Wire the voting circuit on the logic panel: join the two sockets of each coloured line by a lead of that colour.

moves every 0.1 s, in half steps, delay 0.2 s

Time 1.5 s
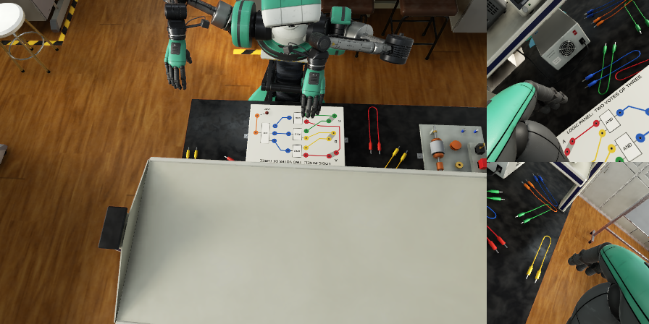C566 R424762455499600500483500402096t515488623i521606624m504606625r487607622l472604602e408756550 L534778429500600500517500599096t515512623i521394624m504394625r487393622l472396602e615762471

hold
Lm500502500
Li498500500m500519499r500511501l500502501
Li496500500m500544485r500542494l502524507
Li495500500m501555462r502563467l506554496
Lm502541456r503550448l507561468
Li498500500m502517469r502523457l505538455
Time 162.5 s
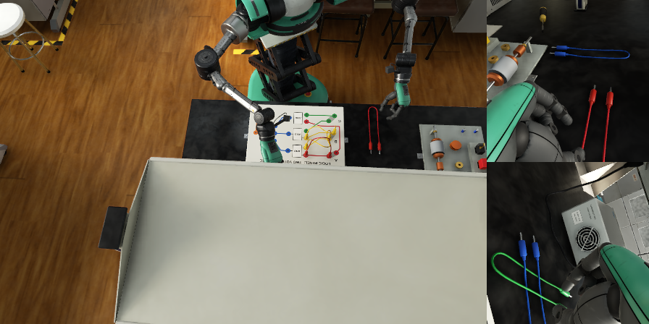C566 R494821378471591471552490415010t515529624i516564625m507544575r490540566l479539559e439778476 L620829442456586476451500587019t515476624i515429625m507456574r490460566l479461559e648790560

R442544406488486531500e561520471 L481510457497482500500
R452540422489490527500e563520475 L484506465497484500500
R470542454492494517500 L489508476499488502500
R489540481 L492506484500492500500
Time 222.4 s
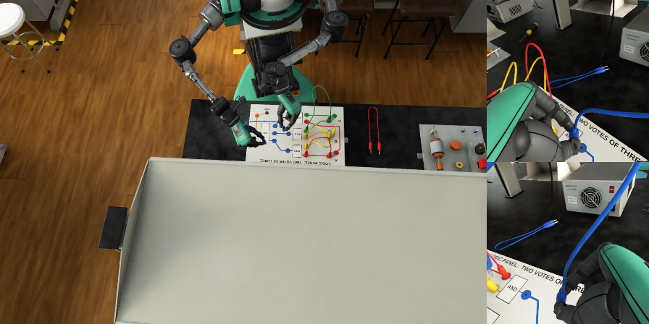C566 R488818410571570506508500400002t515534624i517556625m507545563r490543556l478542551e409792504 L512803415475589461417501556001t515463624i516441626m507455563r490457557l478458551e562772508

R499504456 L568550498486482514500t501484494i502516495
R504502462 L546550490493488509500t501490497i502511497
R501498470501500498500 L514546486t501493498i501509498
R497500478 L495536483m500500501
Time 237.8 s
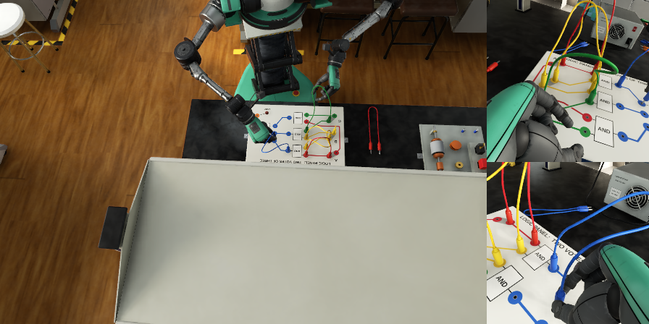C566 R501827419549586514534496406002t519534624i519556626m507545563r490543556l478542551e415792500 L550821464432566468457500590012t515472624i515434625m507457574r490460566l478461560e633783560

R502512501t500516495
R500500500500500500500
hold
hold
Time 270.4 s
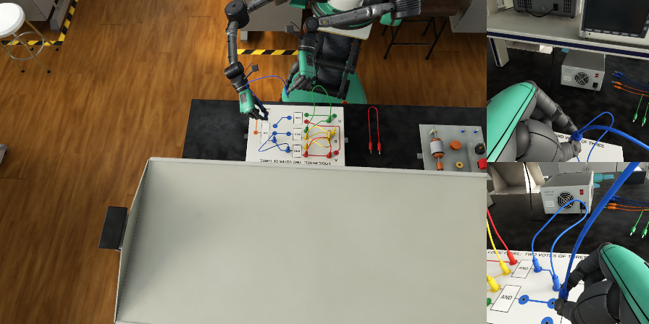C566 R493816439566572478478491403000t516538624i516560625m506545563r490543556l478542551e466794557 L517768437443576467459509591001t514466625i517445626m506455563r490457556l478458551e617734495

R475500506 L453568491497488526500
R468500508501502498500 L446588504494482531500e449568475
R464502510501502498500 L444604519491476531500e441600469
R459500513502500497500e498500503 L449616536489474530500e434620474
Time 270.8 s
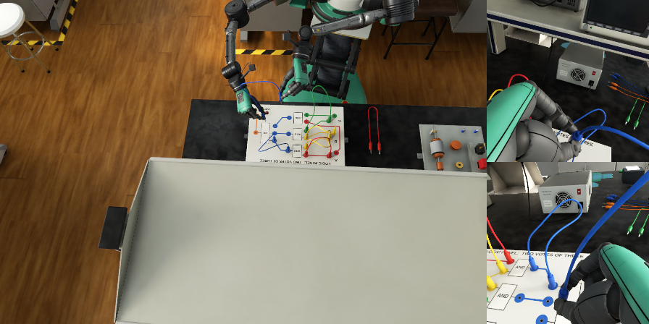C566 R490816440566572479478491403000t517538624i516560625m506545563r490543556l478542551e466794557 L511777435436568463453504588001t514466625i517445626m506455563r490457556l478458551e611739493

R453502511502500497500 L457620545490474525500e436636485
R460502496501502496500 L480618535494478523500e465664480
R473508479504504495500 L506620518498482522500e495680481
R493508464505504494500 L545610492504484518500e533658480
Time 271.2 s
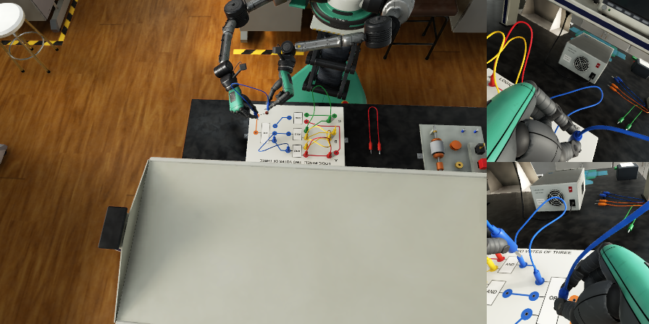C566 R481817442567571479477493403000t517538624i516560625m506545563r490543556l478542551e466794559 L500799440432551447437498578001t514466625i517445627m506455563r490457556l478458551e599762488

R510508455505502494500 L573592476509488512500e559620480
R521508458504502495500 L589544468507486501500e566580481
R523506465502502497500 L590494467506480489500e551548487
R519504472501502498500 L569480468506480487500e526522493
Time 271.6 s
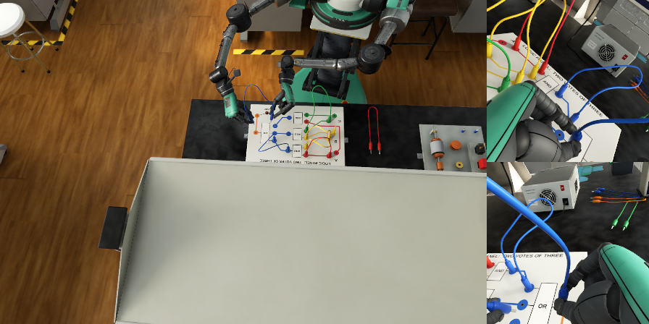C566 R478819436570568480475497403000t517538624i516560625m506545563r490543556l478542551e469795551 L507821440433544440429488570001t514466625i517445627m506455563r490457556l478458551e603794484

R514504476501502498500 L540498465504484488500t502480493e506508499
R510504480501502498500 L514518470502492491500
R508502486501502498500 L496528479
R506500492 L493524489
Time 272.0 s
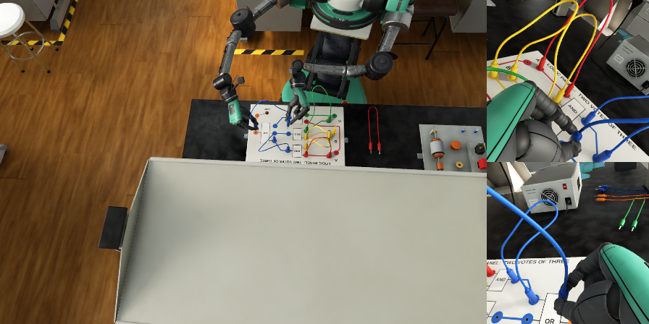C566 R482820429571567480474499403000t517538624i516560625m506545563r490543556l478542551e473795544 L522821432445551434420491560001t514466625i517445627m506455563r490457556l478458551e610801482

hold
hold
hold
hold
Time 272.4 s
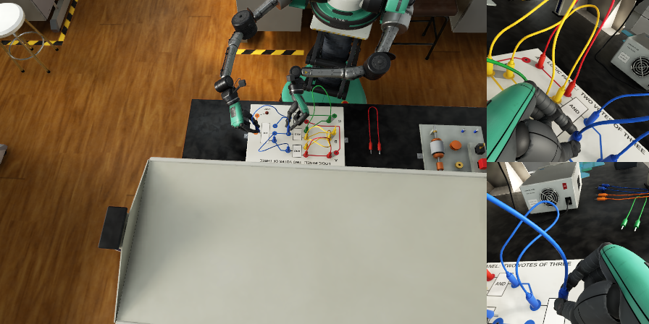C566 R483820427572567480473500404000t517538624i516560625m506545563r490543556l478542551e475795542 L522826429447552434419492559001t513466625i517445627m506455563r490457556l478458551e609802483

hold
L500498500503500500500
L500498500507500498500
Rt500516494 L501496498515500497500
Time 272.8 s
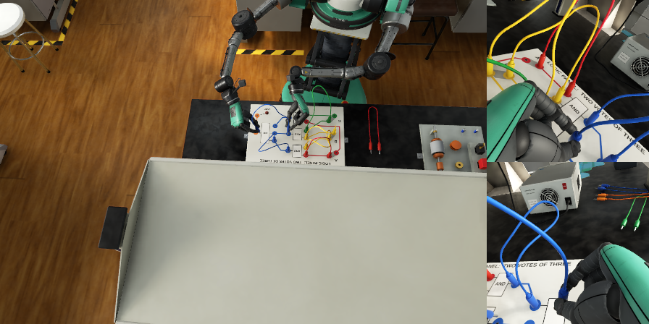C566 R483820427572567480473500404000t517538624i516560625m506545563r490543556l478542551e475795542 L522826429447553434419492559001t513466625i517445627m506455563r490457556l478458551e609802483

L501496498521500496500
L501496498521500496500
L501496498521500496500
L501496498518500496500
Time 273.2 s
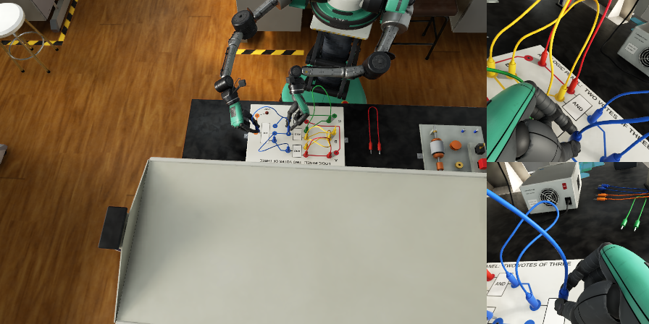C566 R483820427572567480473500404000t516538624i516560625m506545563r490543556l478542551e475795542 L522826429448561440419487558001t513466625i517445627m506455563r490457556l478458551e608801483

L501496498511500499500
L503498500504500498500
hold
L500500500500500500500
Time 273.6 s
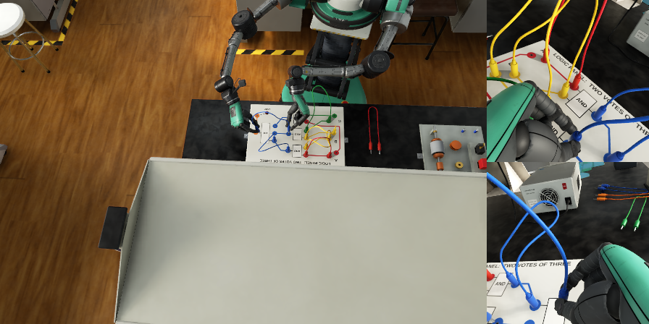C566 R483820427572567480473500404000t516538624i516560625m506545563r490543556l478542551e475795542 L522825429449568447419483556001t513466625i517445627m506455563r490457556l478458551e607800483

hold
hold
L500502500500500497500e497488498
L500504500502500494500e494482498
L500504497502500494500e493482499
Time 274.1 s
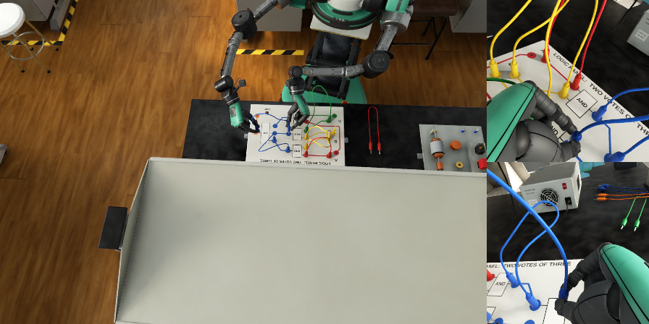C566 R483820427572567480473500404000t516538624i516560625m506545563r490543556l478542551e475795542 L522826429450568447419483556001t513466625i517445627m506455563r490457556l478458551e607800483

L500506497502500494500e493486499
L501506498e496488499
L501506498t504480493e500490497
L500504500e500490497
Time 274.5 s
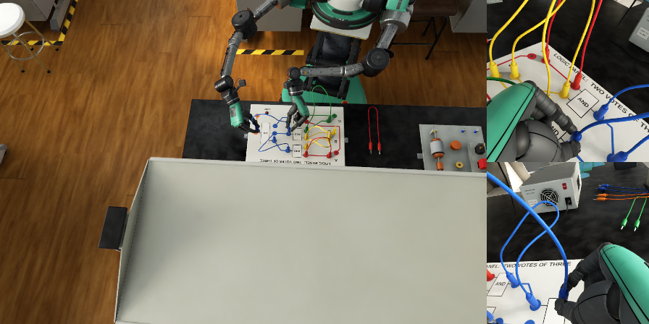C566 R483820427572567480473500404000t516538624i516560625m506545563r490543556l478542551e475795542 L522827428453571448418486556001t513466625i517445627m506455563r490457556l478458551e606796483

L502506501e500492497
L502506501
L500508500
L500510500
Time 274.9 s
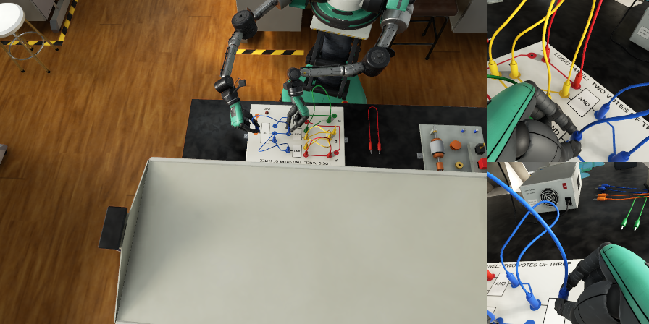C566 R483820427572567480473500404000t516538624i516560625m506545563r490543556l478542551e475795542 L522828428453571448418486556001t514466625i517445626m506455563r490457556l478458551e606794482

L500500500
hold
hold
hold
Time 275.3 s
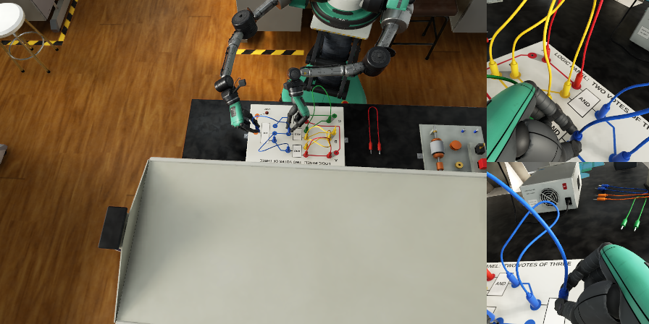C566 R483820427572567480473500404000t516538624i516560625m506545563r490543556l478542551e475795542 L522828428452571448418486556001t514466625i517445626m506455563r490457556l478458551e606794482

hold
hold
Rt502515494 L500500500
L502496501
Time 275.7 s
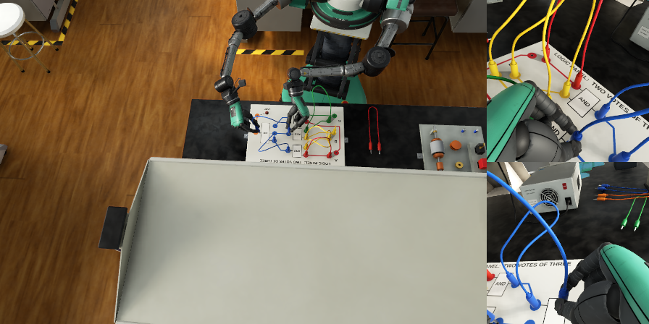C566 R483820427572567480473500404000t516538624i516560625m506545563r490543556l478542551e475795542 L522828428453571448418486556001t514466625i517445626m506455563r490457556l478458551e606794482

L502494501
L499494502
L498496503e496488499
L499500504e498484499
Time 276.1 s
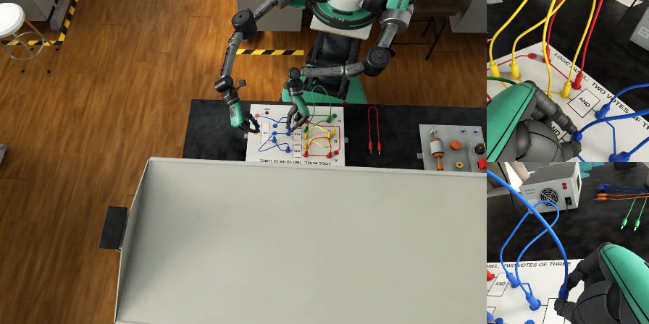C566 R483820427572567480473500404000t516537624i516560625m506545563r490543556l478542551e475795542 L522828428453571448418486556001t514466625i517445626m506455563r490457556l478458551e606794482

L502504501e500488497
L500506500
L500506500
L500506500
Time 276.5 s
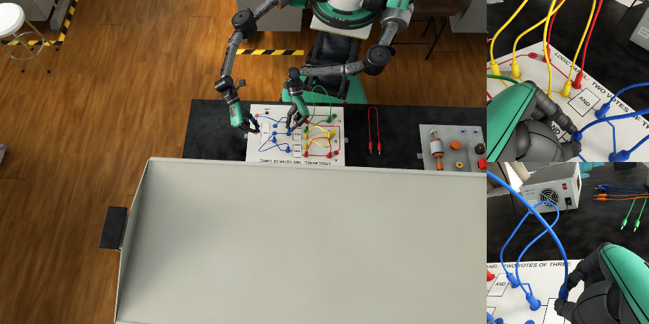C566 R483820427572567480473500404000t516537624i516560625m506545563r490543556l478542551e475795542 L522828429453571448418486556001t514466625i517445626m506455563r490457556l478458551e606792482

L500510500
L500512500
L500500500
Lt501480493
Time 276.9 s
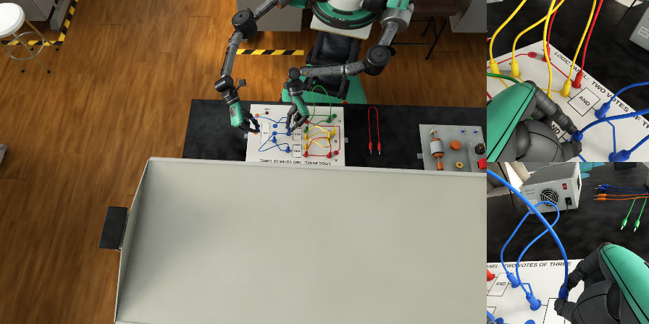C566 R483820427572567480473500404000t516537624i516560625m506545563r490543556l478542551e475795542 L522828429452571448418486556001t515466625i517446626m506455563r490457556l478458551e606792482

hold
hold
hold
hold
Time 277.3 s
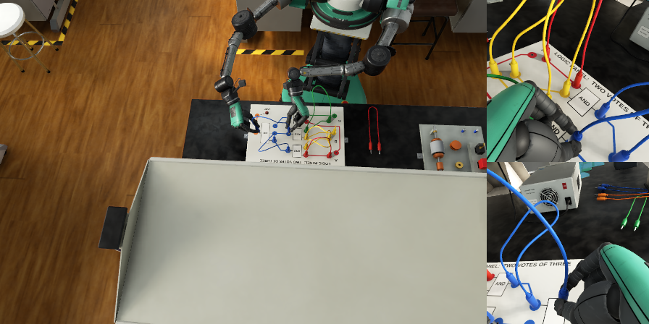C566 R483820427572567480473500404000t516537624i516560625m506545563r490543556l478542551e475795542 L522828429452571448418486556001t514466625i517445626m506455563r490457556l478458551e606792482

hold
hold
hold
L502498501
L503494500
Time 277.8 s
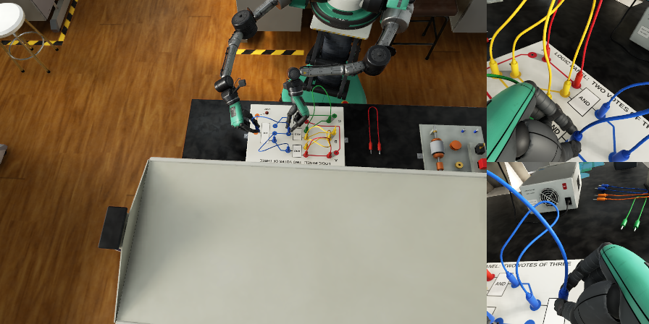C566 R483820427572567480473500404000t516537624i516560625m506545563r490543556l478542551e475795542 L522828429452571448418486556001t514466625i517445626m506455563r490457556l478458551e606792482

L501494498
L498496499
L498500499
L500504500
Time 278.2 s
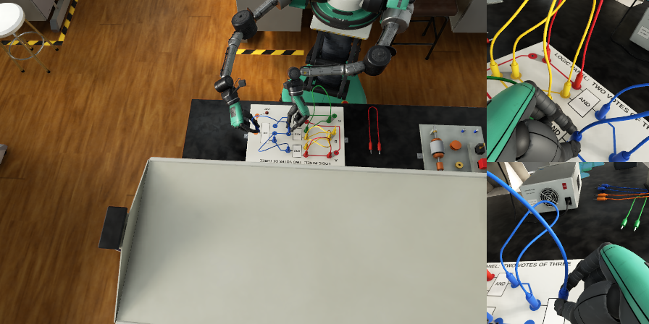C566 R483820427572567480473500404000t516537624i516560625m506545563r490543556l478542551e475795542 L522827429453571448418486556001t513466625i517445626m506455563r490457556l478458551e606792482

L500506500
L500506500
L500508500
L500510500
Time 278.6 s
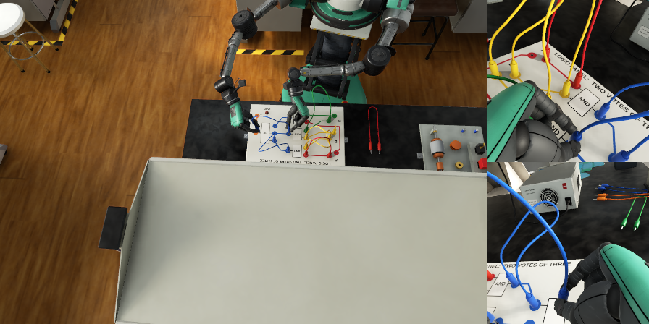C566 R483820427572567480473500404000t516537624i516560625m506545563r490543556l478542551e475795542 L522828429452571448418486556001t513466625i517445626m506455563r490457556l478458551e606792482

L500512500
L500500500
hold
hold
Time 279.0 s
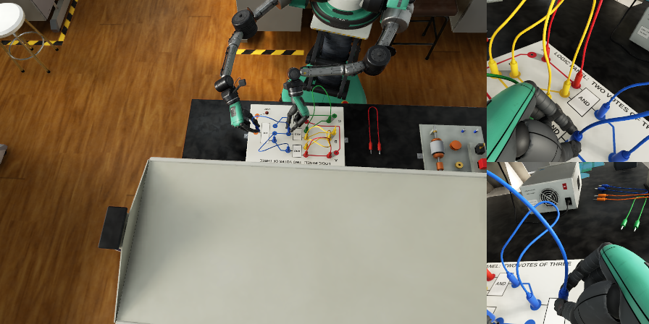C566 R483820428572567480473500404000t516537624i516560625m506545563r490543556l478542551e475795542 L522828429452571448418486556001t514466625i517446626m506455563r490457556l478458551e606792482

hold
hold
hold
L500498500
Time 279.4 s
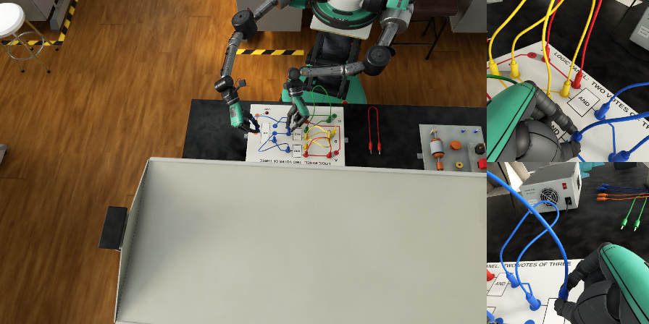C566 R483820427572567480473500404000t516537624i516560625m506545563r490543556l478542551e475795542 L522828429452571448418486556001t513466625i517446626m506455563r490457556l478458551e606792482

L500496500
L500494500
L499494502
L498498503
L499502502t504480493
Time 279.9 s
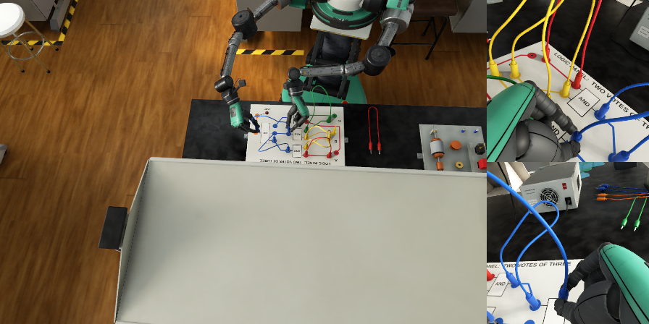C566 R483820427572567480473500404000t516537624i516560625m506545563r490543556l478542551e475795542 L522828429453571448418486556001t513466625i517446626m506455563r490457556l478458551e606792482

L500506500
L500506500
L500506500
L502506501
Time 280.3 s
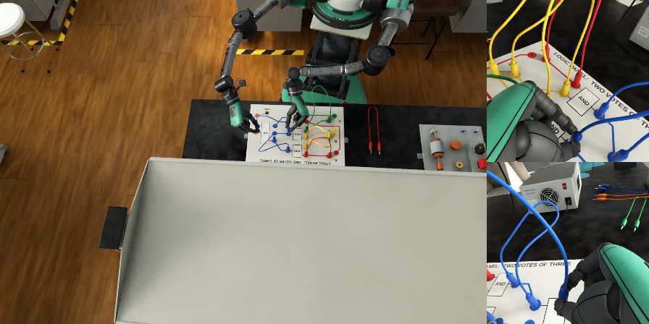C566 R483820427572567480473500404000t516537624i516560625m506545563r490543556l478542551e475795542 L521828429453571448418486556001t513466625i517446626m506455563r490457556l478458551e605792482

L502506501
L500506500
L500506500
L500508500
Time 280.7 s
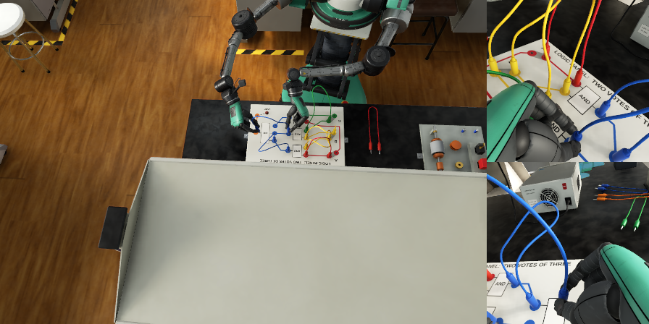C566 R483820427572567480473500404000t516537624i516560625m506545563r490543556l478542551e475795542 L522829429452571448418486556001t513466625i517446626m506455563r490457556l478458551e605793482

hold
hold
hold
Rt501515495i502483493 L501508498t503479493i503522491
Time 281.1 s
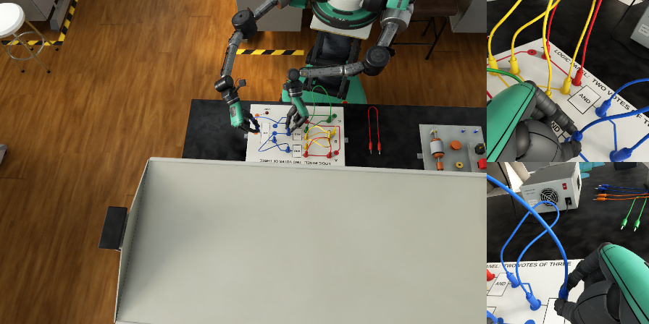C566 R483820427572567480473500404000t516537624i516560625m506545563r490543556l478542551e475795542 L522830429452571448418486556001t514466625i517446626m506455563r490457556l478458551e605793482

L504510498
L504510498i503523490
L501508498
L500510500
L500510500
